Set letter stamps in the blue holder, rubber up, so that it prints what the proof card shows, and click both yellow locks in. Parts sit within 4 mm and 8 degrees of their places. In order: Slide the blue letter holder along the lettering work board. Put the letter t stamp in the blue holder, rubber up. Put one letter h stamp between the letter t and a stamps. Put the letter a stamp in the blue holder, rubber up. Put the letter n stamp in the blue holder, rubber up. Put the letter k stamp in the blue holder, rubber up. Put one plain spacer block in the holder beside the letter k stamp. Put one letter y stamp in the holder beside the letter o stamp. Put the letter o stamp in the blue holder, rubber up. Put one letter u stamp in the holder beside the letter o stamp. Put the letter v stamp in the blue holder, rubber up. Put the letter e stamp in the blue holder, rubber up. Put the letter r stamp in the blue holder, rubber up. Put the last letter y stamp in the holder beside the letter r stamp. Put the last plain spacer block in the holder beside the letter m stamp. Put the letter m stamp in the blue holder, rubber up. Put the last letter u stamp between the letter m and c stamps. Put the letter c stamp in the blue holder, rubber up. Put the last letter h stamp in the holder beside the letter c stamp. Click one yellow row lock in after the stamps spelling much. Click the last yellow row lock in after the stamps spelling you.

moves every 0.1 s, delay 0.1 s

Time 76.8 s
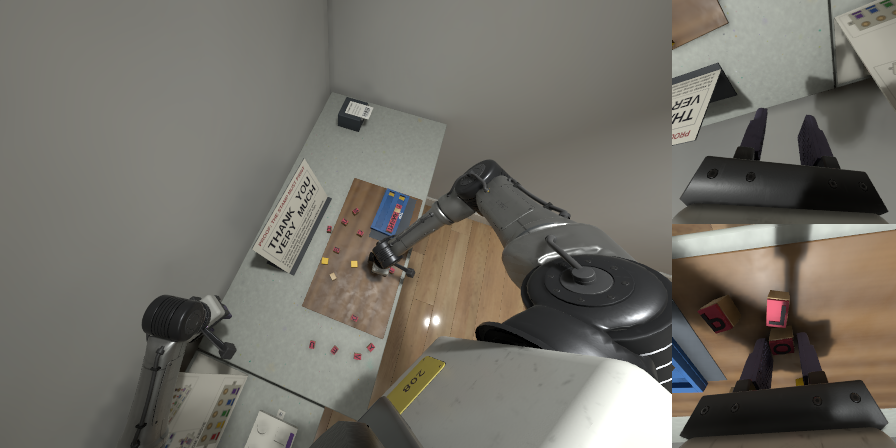C569 R542738299500600500473500404024e587627320 L427672251500600500423500436040e417640171 E460569

hold
hold
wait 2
R500487500
R500473502500501500500
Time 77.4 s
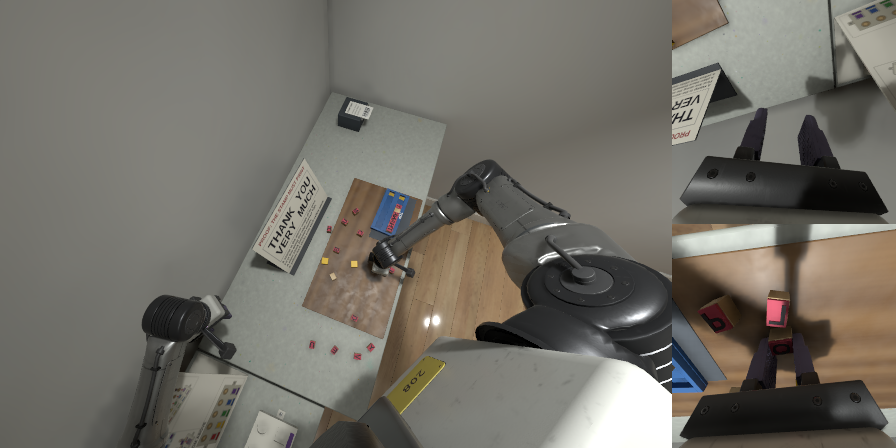C569 R542734299500600500473500404023e588626321 L427671251500600500423500436040e417640171 E460569

R504464511500507501500
R509464522500516502500
R516476537500527502500
R520491550500536503500e523479503
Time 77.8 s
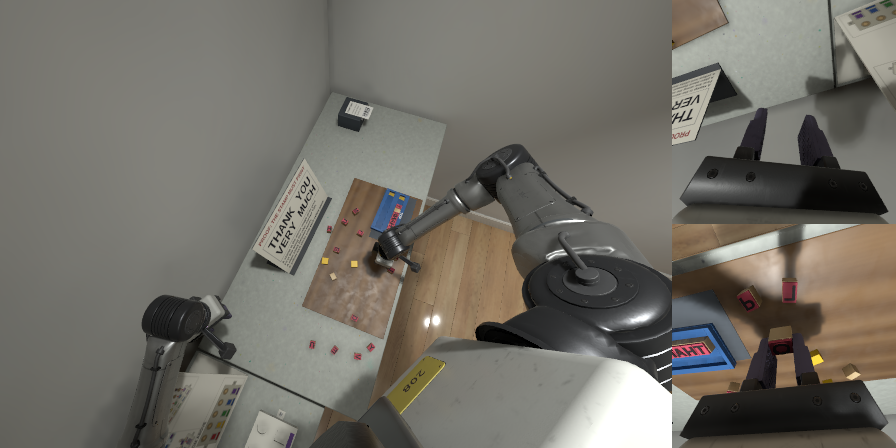C569 R546722310498600501446499416023e599616324 L427672251500600500423500436040e417640171 E460569

R523499557500540504500
R523500558500540504500
R524500557500541504500
R523500557499541505500
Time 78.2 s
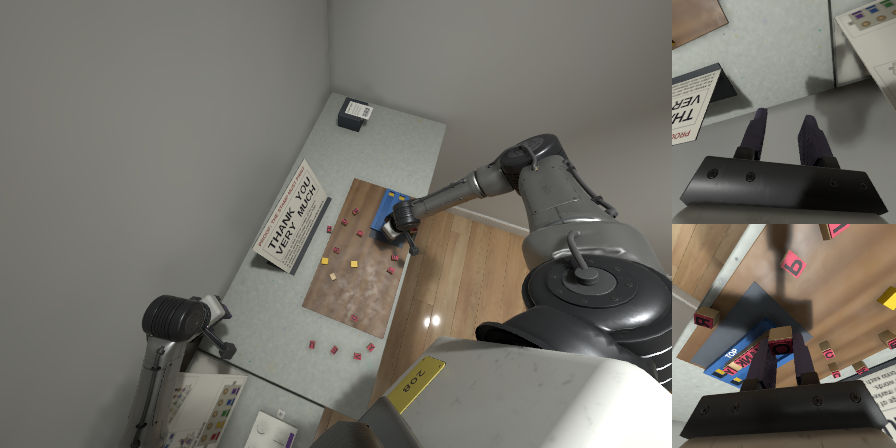C569 R556722334492600503408494461023e606610324 L427672251500600500423500436040e417640171 E460569

R523500557499541505500
R522500556498540505500
R522503555497539505500e494502502
R521506551497536505500
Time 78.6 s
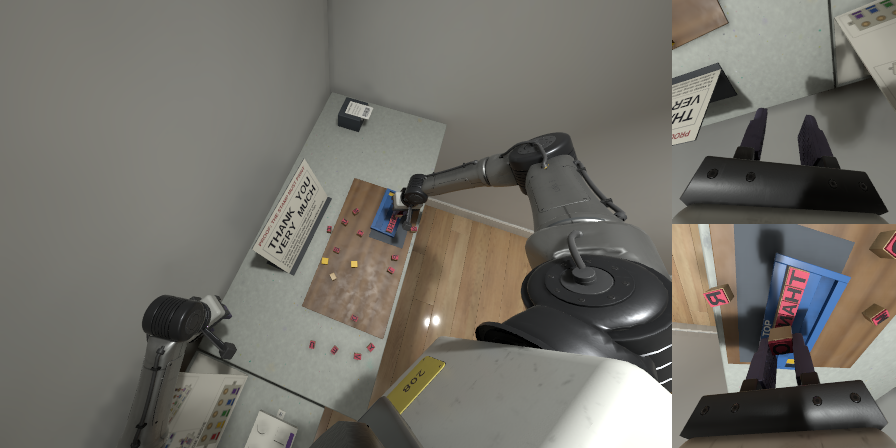C569 R566723358487599505403486518023e606610324 L427672251500600500423500436040e417641171 E460569

R515511539498528504500
R510515525499518502500
R504512511499509501500
R501505503
